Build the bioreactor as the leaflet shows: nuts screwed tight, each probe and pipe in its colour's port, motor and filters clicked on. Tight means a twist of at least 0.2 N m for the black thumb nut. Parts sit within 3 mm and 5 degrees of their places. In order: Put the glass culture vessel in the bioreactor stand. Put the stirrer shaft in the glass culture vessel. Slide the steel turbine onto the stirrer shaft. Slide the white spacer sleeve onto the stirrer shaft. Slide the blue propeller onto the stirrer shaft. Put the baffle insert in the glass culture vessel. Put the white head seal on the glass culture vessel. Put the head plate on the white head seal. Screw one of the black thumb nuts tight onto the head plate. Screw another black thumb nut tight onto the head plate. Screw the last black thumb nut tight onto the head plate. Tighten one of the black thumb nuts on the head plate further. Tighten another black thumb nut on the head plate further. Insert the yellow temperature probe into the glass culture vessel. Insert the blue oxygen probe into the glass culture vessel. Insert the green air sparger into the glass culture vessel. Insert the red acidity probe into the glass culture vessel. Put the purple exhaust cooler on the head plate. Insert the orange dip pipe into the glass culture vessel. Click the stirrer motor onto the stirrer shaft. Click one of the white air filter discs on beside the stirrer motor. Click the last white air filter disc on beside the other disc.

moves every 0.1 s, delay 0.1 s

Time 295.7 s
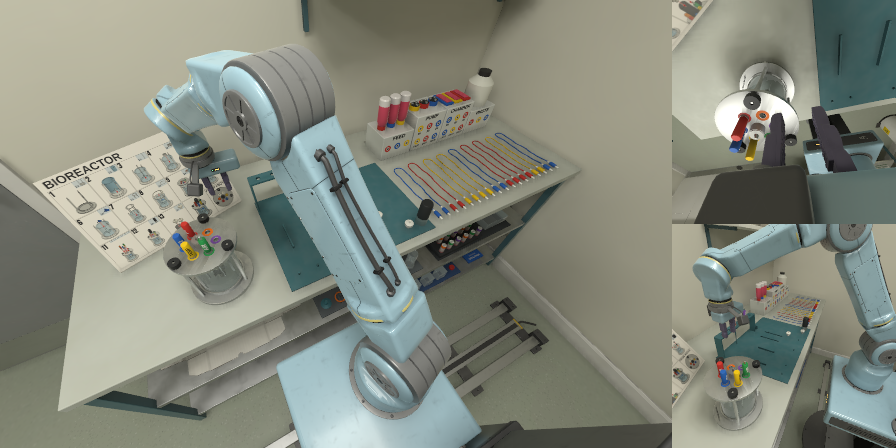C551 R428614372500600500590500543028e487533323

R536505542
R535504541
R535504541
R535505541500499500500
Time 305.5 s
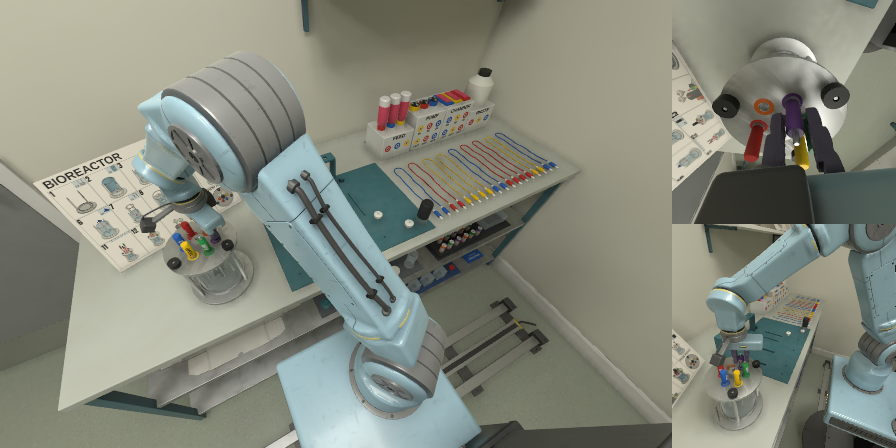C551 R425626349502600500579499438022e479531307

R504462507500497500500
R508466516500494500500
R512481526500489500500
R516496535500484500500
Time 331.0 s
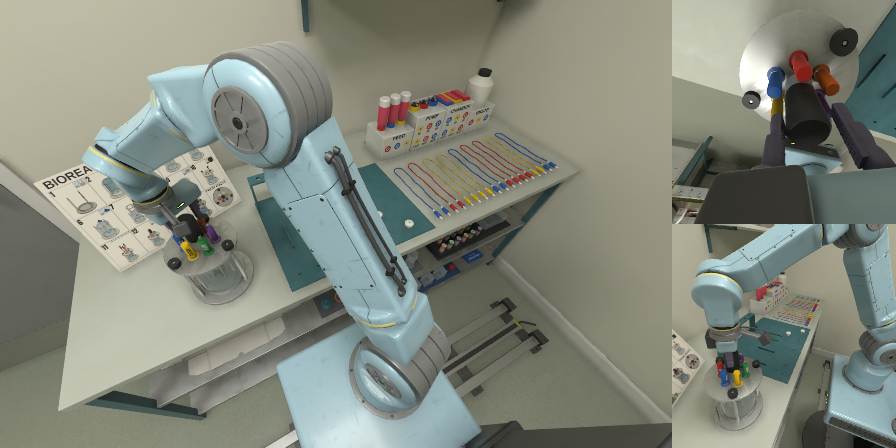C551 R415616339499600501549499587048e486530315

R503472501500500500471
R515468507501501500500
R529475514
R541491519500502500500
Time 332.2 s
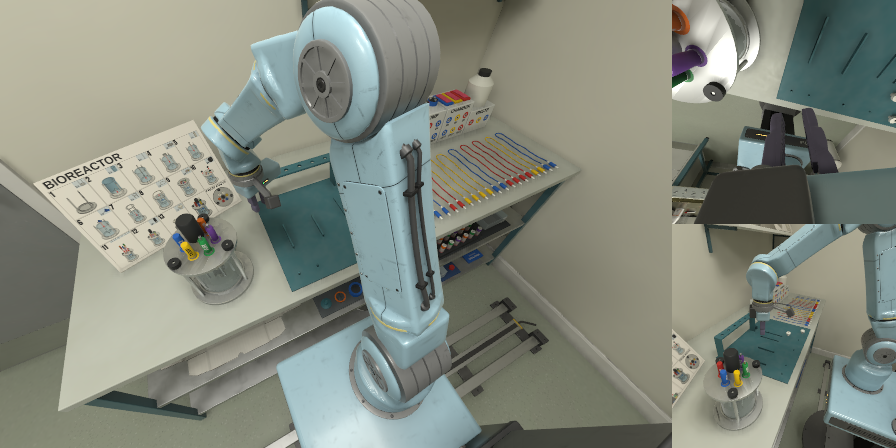C551 R457617359499600501556500583019e508521313

R545524521500503499500
R545524521500503499500
R546524521500502500500
R546524521500502500500
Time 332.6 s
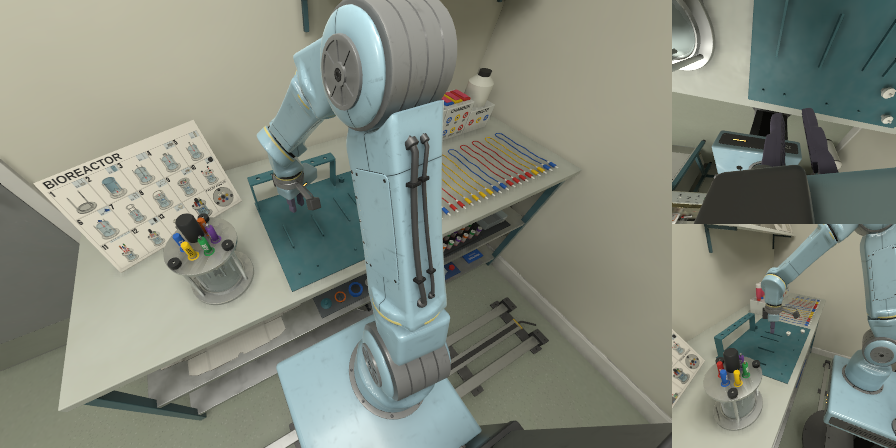C551 R477628369500600500559500581019e513522319

R546524522500502500500
R545525521500503500500
R544524521
R546524521501502499500
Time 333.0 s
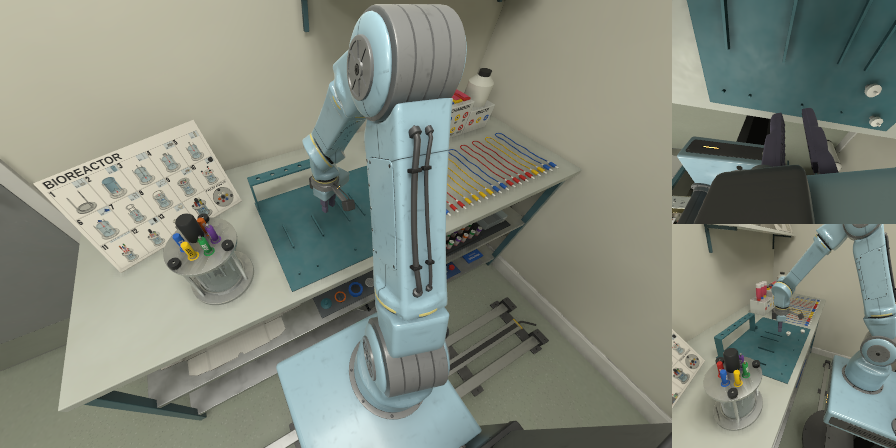C551 R496639378499600500562500579019e519526329

R546524521500503499500
R545524521500503500500
R546525521500503500500e528519525
R546524521
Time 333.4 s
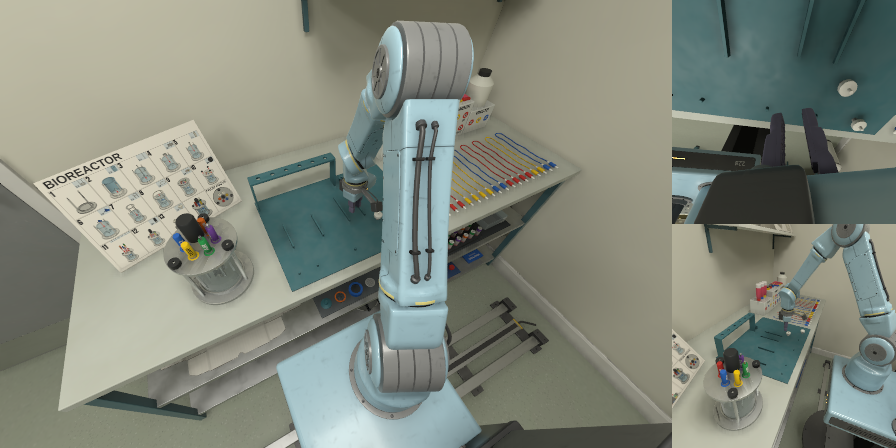C551 R516649387500600500565500576019e528532340

R544523520500502500500
R535518516500502500500
R524513511
R511506506501501500500
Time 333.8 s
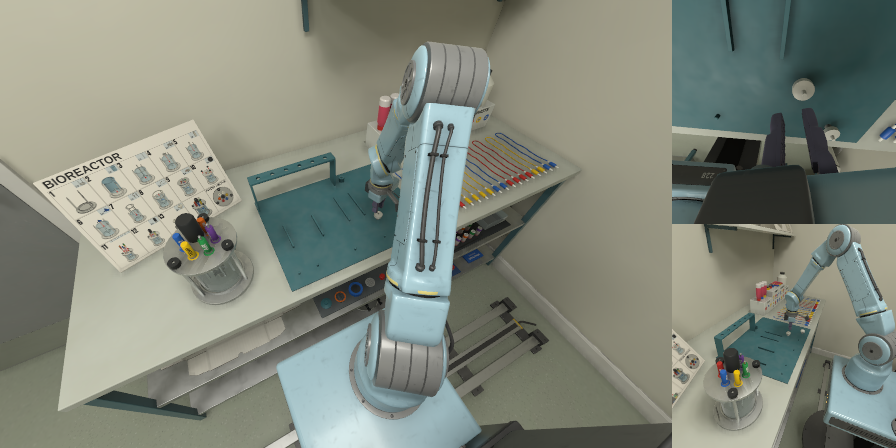C551 R534659396500600499567501574019e539541349

R503502502
hold
hold
hold
hold
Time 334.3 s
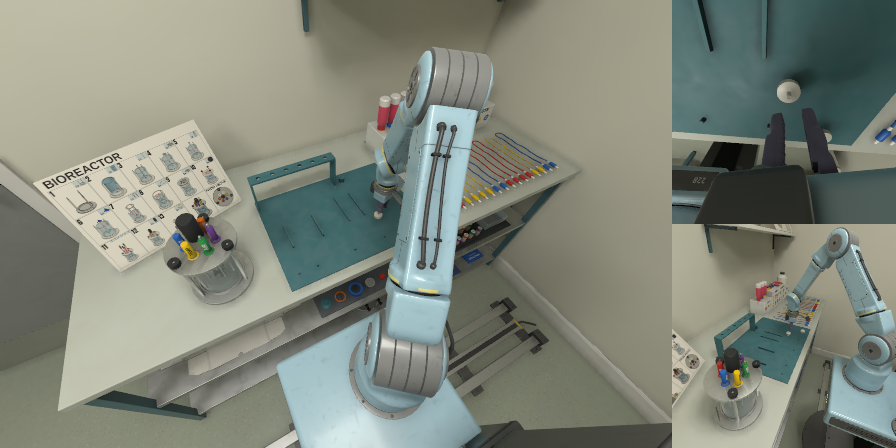C551 R537660398499600500568500574019e541542351

hold
R497506503
R494513505
R495517505
R498515503
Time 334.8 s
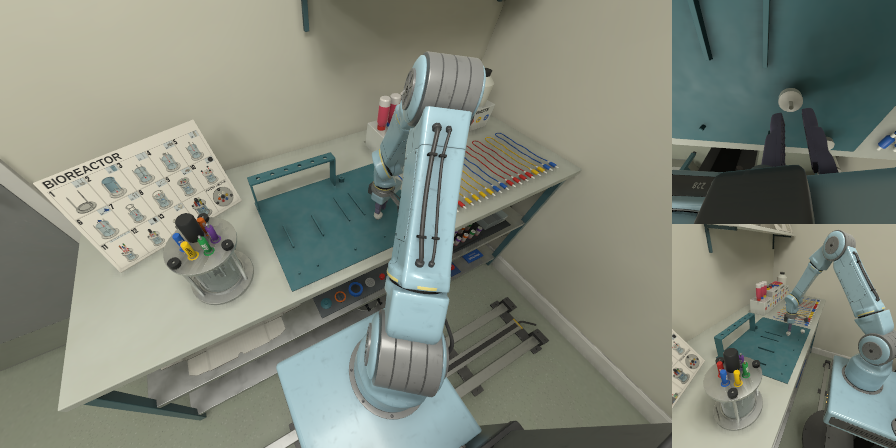C551 R536664399500600500568500574019e540544353

R501510503
R502506504
hold
hold
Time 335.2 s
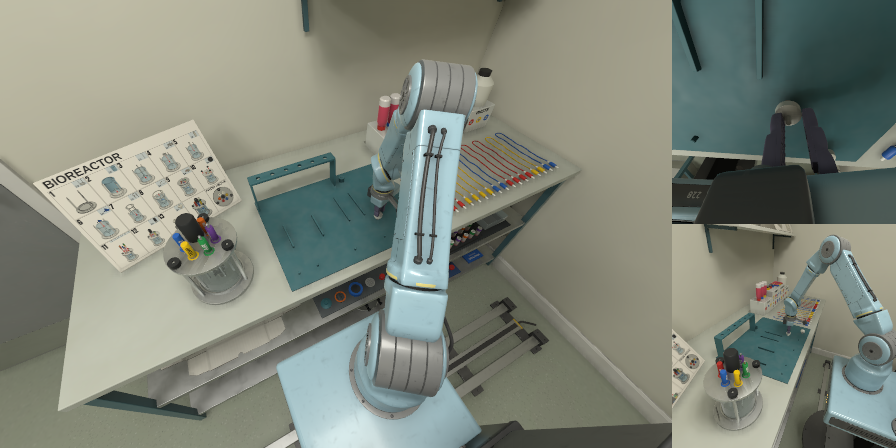C551 R536668400500600500568500574019e540548356

R501501500500500499481
hold
R500501501500500500500
hold
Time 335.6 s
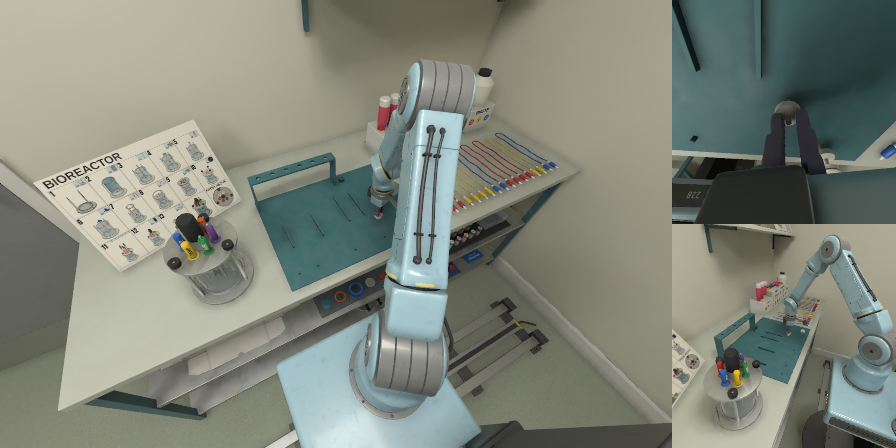C551 R536668400500600500568500574007e540548356

hold
hold
hold
hold
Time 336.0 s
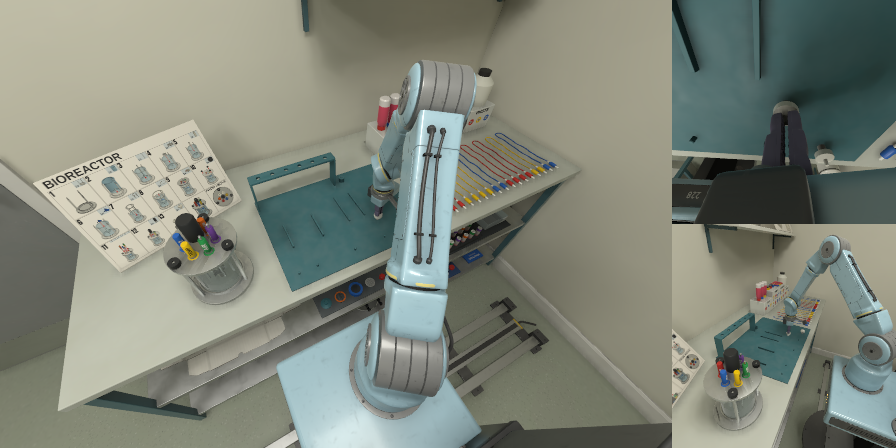C551 R536668400500600500568500574004e540548356

R498487498
R493473496
R479469488
R464473480
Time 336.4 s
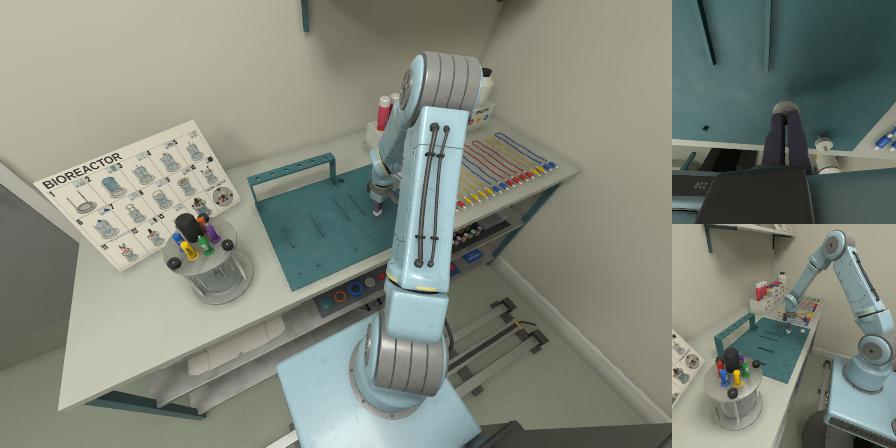C551 R534660399500600501568500574004e539544353

R457475476500499500500
R456475475
R456477476499499500500
R456478476499499500500
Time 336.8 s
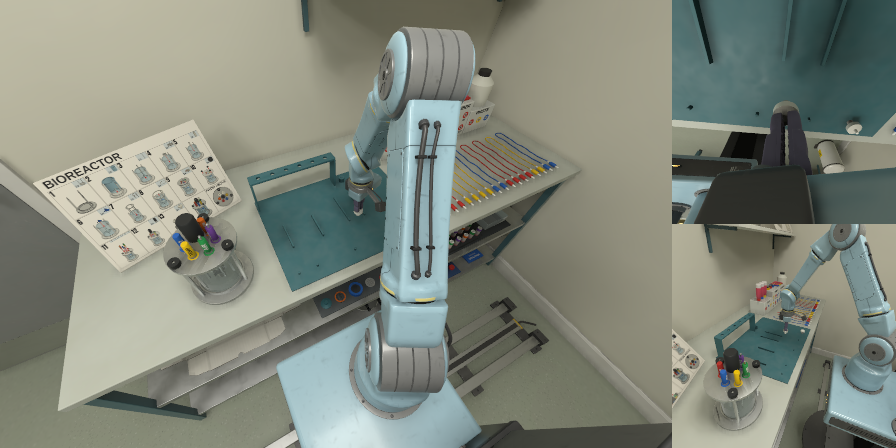C551 R515649389500600501567499574004e529534342

R456477476
R456477475500499500500
R456478476
R455477476
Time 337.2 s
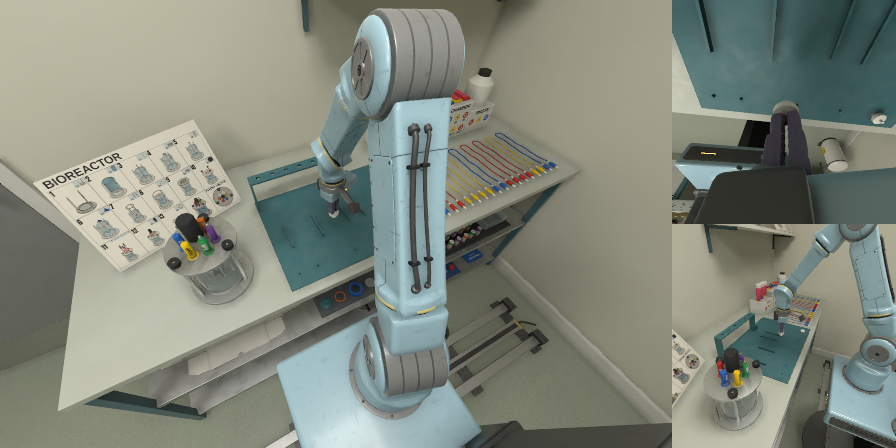C551 R496640377500600500566499575004e520527330

R456477475499499500500
R455477475
R455477476500499501500
R456477476500499501500
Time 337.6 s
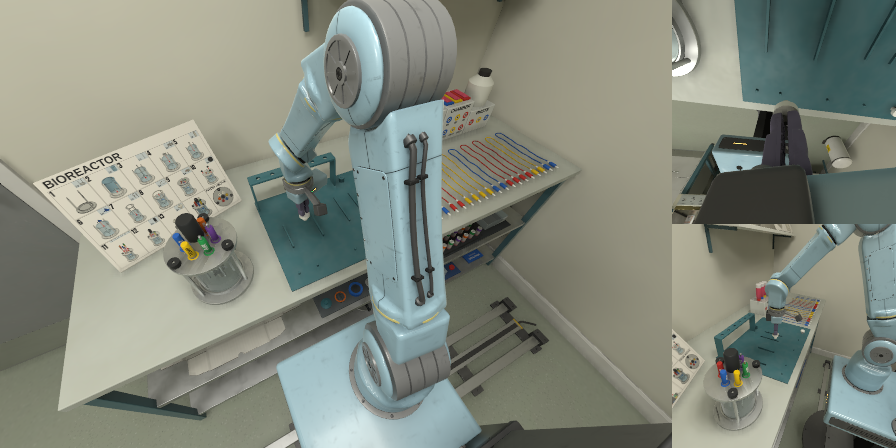C551 R477629367501600500565500576004e513523320

R456477475
R455477475500499500500
R455477475
R456477476499499500500
